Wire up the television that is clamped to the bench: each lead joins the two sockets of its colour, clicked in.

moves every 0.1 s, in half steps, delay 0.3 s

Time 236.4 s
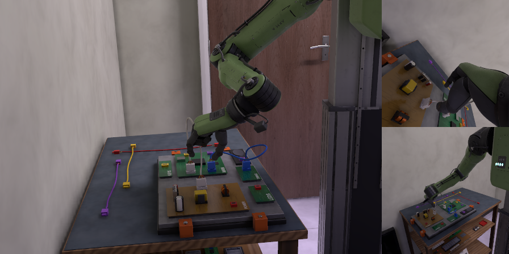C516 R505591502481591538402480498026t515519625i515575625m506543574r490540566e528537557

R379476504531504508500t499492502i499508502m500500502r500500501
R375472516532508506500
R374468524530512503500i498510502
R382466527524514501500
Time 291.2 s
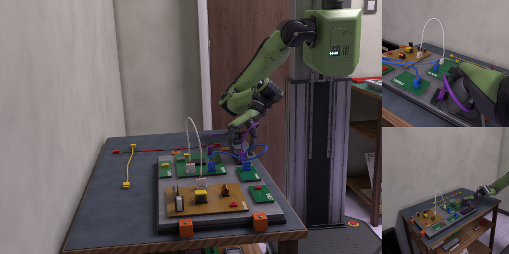C516 R536609558498592462402491484022t515521624i515572625m506543571r490540566e538590648

R504410521496496516500
R501414522484494518500
R504426521478496514500
R512434519479500508500
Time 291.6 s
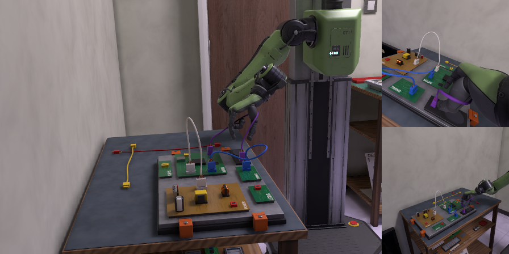C516 R536596562490594466403484484020t515523624i515572625m506543574r490541567e537588643

R522446517485502504500t502495501r500500497
R525466511t502494501
Rt501499500
Rt500501500
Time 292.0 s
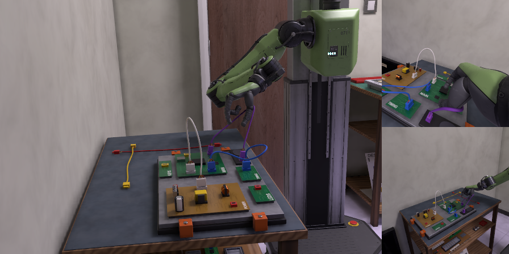C516 R535583565484587453405474485019t515523624i515572625m506543574r490540566e528578646

hold
hold
R506498503
R502500502
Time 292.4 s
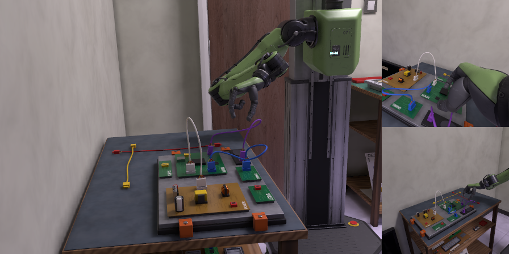C516 R536583564484587453404474485020t515522625i515572625m506543574r490540566e528579645

hold
hold
hold
hold
